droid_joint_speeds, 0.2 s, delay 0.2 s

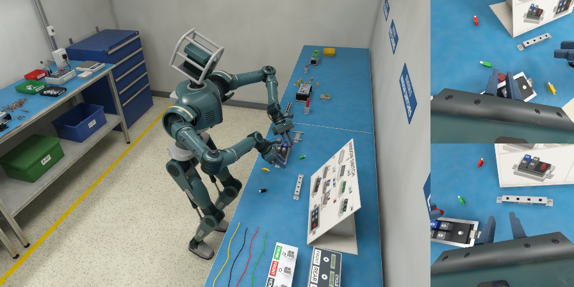R joints 86 35 -99 113 -138 60 69, 519 -46 94, 63 28 -73, 41 -91 0, 31. L joints 91 54 -107 120 -136 43 57, 504 133 90, 61 -36 -70, -51 -86 0, 17. Torso joints 394. Base. Camera 823 -1228 1101, -41 70 -59, 89 46 -6

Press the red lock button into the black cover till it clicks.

[0.00, 0.01, 0.00, 0.01, 0.00, 0.00, 0.00, 0.72, -0.24, -0.33, 0.10, 0.17, -0.35, 0.54, 0.55, 1.00, 0.001, 0.000, 0.000, 0.00]
